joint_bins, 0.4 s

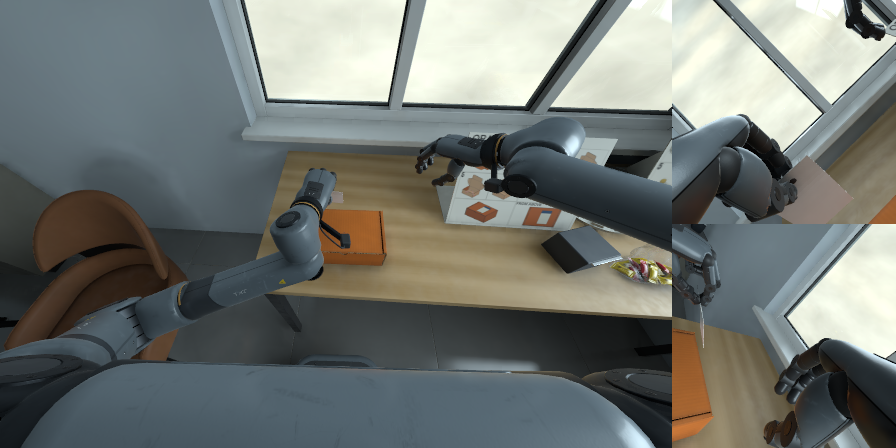R joints 23 93 -29 130 77 -30 11, 546 -219 1056, 24 15 -96, 72 64 28, 30, tips 17 24 124, 26 70 124, 6 70 125, -15 70 121. L joints 20 39 -57 127 -30 -68 66, 525 33 1011, 60 -3 -80, -78 20 -59, 0, tips 17 -39 123, 24 -52 123, 6 -50 125, -14 -43 57. Torso joints 690. Base. Head 1 55. Camera 123 1 1434, 58 1 -82, 2 -100 0

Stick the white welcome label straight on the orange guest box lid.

164 77 100 93 182 75 22 80 128 128 128 128 128 128 128 128 128 128 128 128 134 89 95 80 72 118 160 0 128 128 128 128 128 128 128 128 128 128 128 128 128 128 128 128 128 128
